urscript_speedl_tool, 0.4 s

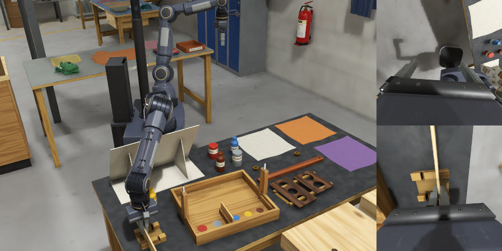R -212 1005 1028, 0 100 -1, -90 0 -43, 6. L 169 578 2074, 0 100 0, 0 0 -100, 110. Base. Camera 1060, -2 48 88, 100 4 0

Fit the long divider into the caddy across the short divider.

speedl(in_tool([0.000, -0.001, -0.010, 0.00, 0.00, 0.00]), a=5) # right
rq_move(255) # right
speedl(in_tool([0.000, 0.000, 0.000, 0.00, 0.00, 0.00]), a=5) # left
rq_move(0) # left
set_base([0.000, 0.000, 0.000])
